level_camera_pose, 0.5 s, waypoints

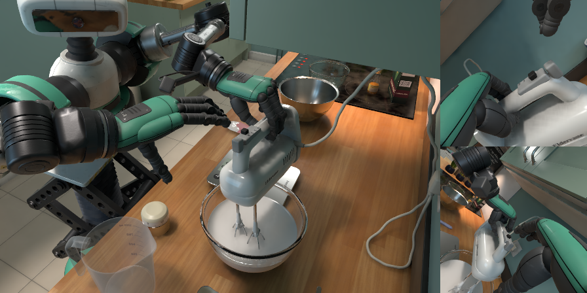R -46 311 409, 53 81 25, 62 -57 54, 96, tips 15 -13 123, 21 106 124, 4 106 125, -13 107 122, -28 104 102. L 93 359 508, 47 85 -26, -69 53 49, 0, tips 13 -41 121, 21 -53 122, 5 -48 122, -10 -43 56, -22 -42 51. Base. Camera 632, 0 61 80, 100 0 0
R489578352553581525562443554096t500500500i500500500m500500500r500500500l500500500 L523590377547585474431553549000t500500500i500500500m500500500r500500500l500500500 B500500500

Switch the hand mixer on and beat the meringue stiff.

R488578352553581525562443554096i500499500m501500500l500500501 L530589388547585475431553549000t505467482i499514492m499511493l501501501
